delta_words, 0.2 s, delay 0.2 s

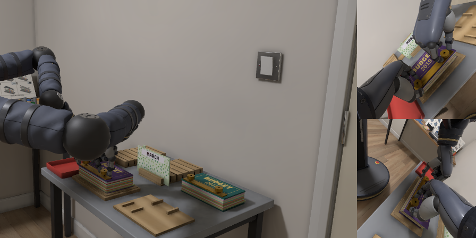R -210 404 1080, 0 100 -1, -75 1 66, 16, tips 15 25 124, 15 69 125, 7 44 65, -10 42 58, -22 41 53. L -289 404 1171, -1 100 -1, -91 -1 -41, 17, tips 15 -24 124, 15 -68 125, 6 -44 67, -10 -41 60, -22 -40 54. Base. Camera 482, 1 21 98, 100 -4 0

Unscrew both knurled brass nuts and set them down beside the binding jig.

R left 1 up 1 tipaway 1 cw 41 open 2t500499500i500501500m500500506r500497505l500499506 L left 1 up 1 away 1 cw 41 open 1t500500500i500498500m500501505r500500504l500500503 B500500500
